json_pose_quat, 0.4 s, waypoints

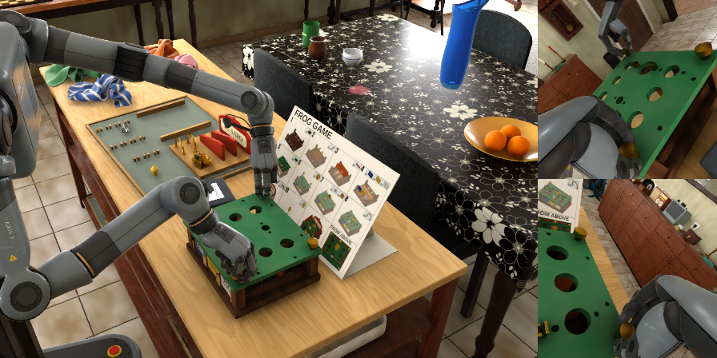R 497 -294 134, 0 0 -100, 77 -64 0, 18, tips 16 30 123, 25 63 125, 6 64 125, -14 43 56. L 634 -7 132, 0 0 -100, 12 99 0, 17, tips 17 -31 123, 25 -65 124, 6 -64 124, -14 -43 56. Base. Camera 326 -1125 983, 23 78 -58, 96 -29 -1
{"right": {"position": [0.497, -0.294, 0.134], "rotation": [0.001, -0.906, -0.424, 0.000], "gripper": 0.018, "thumb": [0.016, 0.030, 0.123], "index": [0.025, 0.063, 0.125], "middle": [0.006, 0.064, 0.125], "ring": [-0.014, 0.043, 0.056]}, "left": {"position": [0.634, -0.007, 0.132], "rotation": [0.002, 0.059, 0.998, -0.002], "gripper": 0.017, "thumb": [0.017, -0.031, 0.123], "index": [0.025, -0.065, 0.124], "middle": [0.006, -0.064, 0.124], "ring": [-0.014, -0.043, 0.056]}, "base": [0.000, 0.000, 0.000]}

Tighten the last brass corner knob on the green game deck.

{"right": {"position": [0.497, -0.294, 0.133], "rotation": [0.001, -0.898, -0.440, 0.001], "gripper": 0.017, "thumb": [0.016, 0.028, 0.123], "index": [0.025, 0.064, 0.124], "middle": [0.006, 0.065, 0.124], "ring": [-0.013, 0.043, 0.056]}, "left": {"position": [0.634, -0.007, 0.133], "rotation": [0.001, 0.041, 0.999, -0.002], "gripper": 0.016, "thumb": [0.017, -0.030, 0.123], "index": [0.025, -0.066, 0.124], "middle": [0.006, -0.065, 0.124], "ring": [-0.013, -0.043, 0.056]}}
